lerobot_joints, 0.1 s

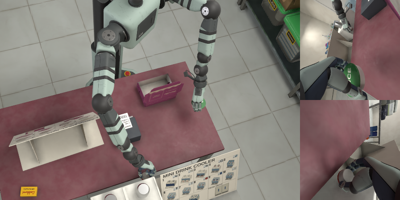R joints 88 57 36 67 -3 -10 -128, 553 -478 32, 33 -42 -85, 57 80 -17, 33, tips 13 17 104, 20 61 105, 5 63 105, -8 35 49. L joints 115 -4 28 94 1 11 -65, 535 -34 142, 28 12 -95, -39 92 0, 72, tips 12 7 104, 17 -79 106, 3 -75 106, -11 -75 102. Torso joints 818. Base. Camera 710 -961 1876, -19 40 -90, 78 62 11
{"right_j1.pos": 87.9, "right_j2.pos": 56.8, "right_j3.pos": 36.1, "right_j4.pos": 66.7, "right_j5.pos": -3.1, "right_j6.pos": -10.1, "right_j7.pos": -127.7, "right_grip.pos": 41, "right_thumb_x.pos": 12.9, "right_thumb_y.pos": 16.7, "right_thumb_z.pos": 104.2, "right_index_x.pos": 19.9, "right_index_y.pos": 61.3, "right_index_z.pos": 104.8, "right_middle_x.pos": 4.8, "right_middle_y.pos": 63.0, "right_middle_z.pos": 105.0, "right_ring_x.pos": -8.4, "right_ring_y.pos": 34.9, "right_ring_z.pos": 49.0, "left_j1.pos": 115.2, "left_j2.pos": -3.9, "left_j3.pos": 28.4, "left_j4.pos": 94.3, "left_j5.pos": 1.4, "left_j6.pos": 11.4, "left_j7.pos": -64.7, "left_grip.pos": 89, "left_thumb_x.pos": 12.3, "left_thumb_y.pos": 7.3, "left_thumb_z.pos": 104.2, "left_index_x.pos": 17.3, "left_index_y.pos": -79.0, "left_index_z.pos": 106.2, "left_middle_x.pos": 3.3, "left_middle_y.pos": -75.4, "left_middle_z.pos": 105.7, "left_ring_x.pos": -10.8, "left_ring_y.pos": -74.5, "left_ring_z.pos": 102.0, "t1.pos": 818.0, "forward.pos": 0.0, "left.pos": 0.0, "turn_left.pos": 0.0}

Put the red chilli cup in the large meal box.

{"right_j1.pos": 90.6, "right_j2.pos": 58.9, "right_j3.pos": 36.3, "right_j4.pos": 70.7, "right_j5.pos": -0.8, "right_j6.pos": -8.5, "right_j7.pos": -129.4, "right_grip.pos": 23, "right_thumb_x.pos": 13.0, "right_thumb_y.pos": 22.6, "right_thumb_z.pos": 103.4, "right_index_x.pos": 19.7, "right_index_y.pos": 59.1, "right_index_z.pos": 104.3, "right_middle_x.pos": 4.8, "right_middle_y.pos": 58.4, "right_middle_z.pos": 103.9, "right_ring_x.pos": -8.4, "right_ring_y.pos": 34.9, "right_ring_z.pos": 49.0, "left_j1.pos": 115.2, "left_j2.pos": -3.9, "left_j3.pos": 28.4, "left_j4.pos": 94.3, "left_j5.pos": 1.4, "left_j6.pos": 11.5, "left_j7.pos": -64.7, "left_grip.pos": 71, "left_thumb_x.pos": 11.3, "left_thumb_y.pos": 0.0, "left_thumb_z.pos": 106.1, "left_index_x.pos": 17.1, "left_index_y.pos": -78.4, "left_index_z.pos": 106.3, "left_middle_x.pos": 4.1, "left_middle_y.pos": -69.2, "left_middle_z.pos": 104.5, "left_ring_x.pos": -10.6, "left_ring_y.pos": -71.6, "left_ring_z.pos": 102.0, "t1.pos": 818.3, "forward.pos": 0.0, "left.pos": 0.0, "turn_left.pos": 0.0}
